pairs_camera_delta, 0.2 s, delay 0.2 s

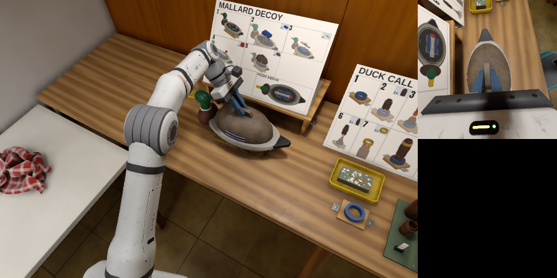R 114 -100 978, 57 70 43, -53 71 -46, 13. Base. Camera 900, -9 -59 -80

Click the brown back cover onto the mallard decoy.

position x=+0 y=-2 z=-3 rotation rx=-0.1 ry=-0.4 rz=+0.3 grip=+29 | base forward=+0 left=+0 turn_left=+0.0
